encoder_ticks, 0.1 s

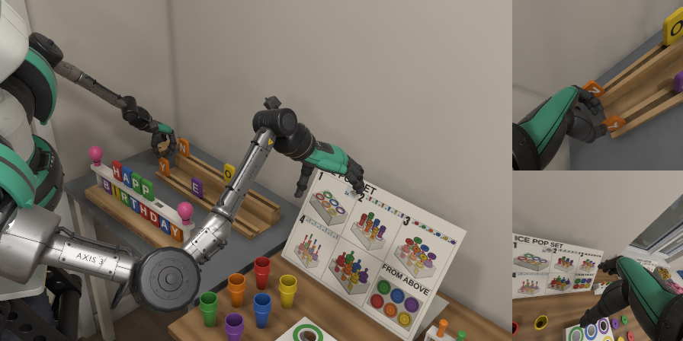R joints 60 15 -43 84 24 -83 44, 622 -51 402, 13 11 -99, 99 -4 12, 96, tips 15 -12 123, 21 106 124, 4 106 125, -13 107 122, -28 104 102. L joints 8 85 -54 70 75 -10 34, 341 670 99, -1 0 -100, -86 -51 1, 25, tips 15 -27 124, 24 -67 126, 6 -67 125, -10 -40 66, -21 -39 60. Torso joints 439. Base. Camera 253 -845 993, 22 81 -54, 97 -25 2
2729,2221,1557,2999,2325,1104,2554,96,15,-12,123,21,106,124,4,106,125,-13,107,122,-28,104,102,2143,3017,1435,2844,2906,1929,2431,25,15,-27,124,24,-67,126,6,-67,125,-10,-40,66,-21,-39,60,439,0,0,2048

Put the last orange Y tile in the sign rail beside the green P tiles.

2729,2221,1557,2999,2325,1104,2554,96,15,-12,123,21,106,124,4,106,125,-13,107,122,-28,104,102,2132,3001,1434,2838,2838,1939,2496,25,15,-27,124,24,-67,126,6,-67,125,-10,-40,66,-21,-40,59,439,0,0,2048
